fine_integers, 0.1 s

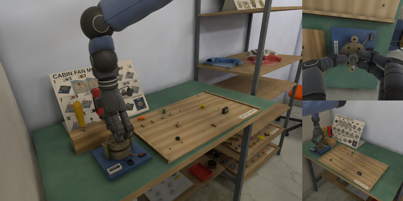R 718 79 93, -1 -1 -100, -100 -4 1, 25, tips 0 -24 157, 15 24 160, -15 23 160. Base. Camera 193 267 445, 78 -50 -39, -56 -82 -7
71823,7949,9306,22602,-21704,-1,2460,0,-2378,15722,1517,2381,16027,-1517,2282,16008,0,0,0

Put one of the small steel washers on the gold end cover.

71829,7974,9307,22606,-21706,-1,2609,0,-2503,15833,1517,2442,16022,-1517,2341,16004,-1,0,-2
